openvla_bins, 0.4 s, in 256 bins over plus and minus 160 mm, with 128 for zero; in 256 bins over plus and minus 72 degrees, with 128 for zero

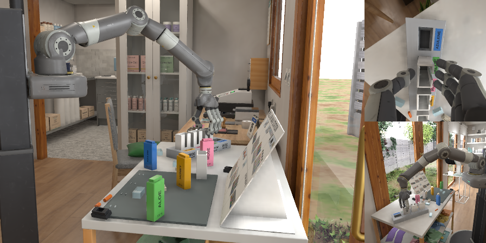R 115 39 1733, 3 99 14, 74 7 -67, 49, tips 0 -37 176, 30 34 178, 0 35 178, -30 34 178. Base. Camera 438, 1 -99 -17

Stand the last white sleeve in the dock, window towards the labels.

126 99 92 128 125 127 88 128 127 128 128 129 128 128 129 128 128 129 128 128 128 128
